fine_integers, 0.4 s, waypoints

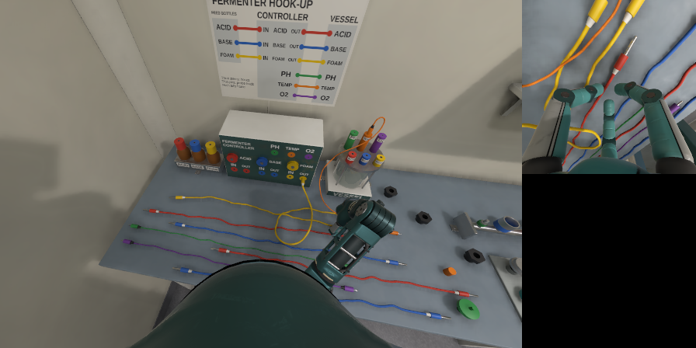R 361 -278 46, -3 -2 -100, -98 17 3, 21, tips 0 -19 153, 16 9 153, -16 9 153. Base. Camera 105 -1 695, 61 -1 -79, -1 -100 0
36073,-27822,4592,19930,-23758,-32,2088,0,-1872,15262,1613,931,15264,-1634,944,15250,0,0,0

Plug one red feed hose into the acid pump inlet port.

36093,-27873,1666,19976,-23666,74,2130,0,-1879,15263,1649,932,15276,-1671,945,15263,13,0,6
